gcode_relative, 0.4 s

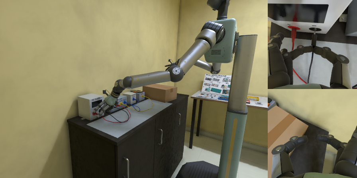R 588 -277 1138, 82 6 -57, 32 -87 37, 21, tips 0 -20 129, 23 102 129, 0 18 131, -23 103 129. L 631 614 907, 49 16 -86, 4 -99 -16, 0, tips 0 11 130, 23 -76 145, 0 -6 133, -23 -77 146. Base. Camera -95 1273 1270, 58 -79 -20, -81 -59 1

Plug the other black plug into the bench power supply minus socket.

T1 G91 G1 X0.0 Y0.0 Z0.0 A0.0 B0.0 C0.0 S21.6
T2 G91 G1 X2.2 Y-0.2 Z0.0 A0.0 B0.0 C0.0 S0.1
